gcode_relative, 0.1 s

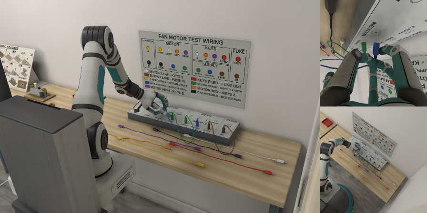R 664 53 103, 49 -64 -59, 67 -16 73, 0, tips 0 -4 133, 29 -8 147, 6 4 133, -5 5 133, -110 -36 130. Base. Camera -489 -626 814, 75 47 -46, 50 -86 -5

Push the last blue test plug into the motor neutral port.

G91 G1 X-0.9 Y0.6 Z-2.1 A0.0 B0.0 C0.0 S6.0
